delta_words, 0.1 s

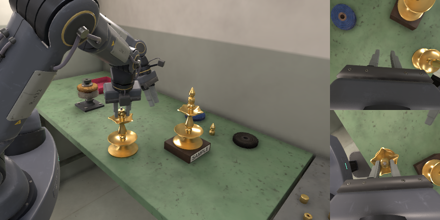R -136 355 720, -12 93 35, 94 0 33, 28. L -33 387 897, 34 93 -16, -41 0 -91, 31. Base. Camera 510, 2 43 90, 100 -4 0

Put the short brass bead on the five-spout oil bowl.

R down 1 tipaway 0 open 13 L right 0 B500500500
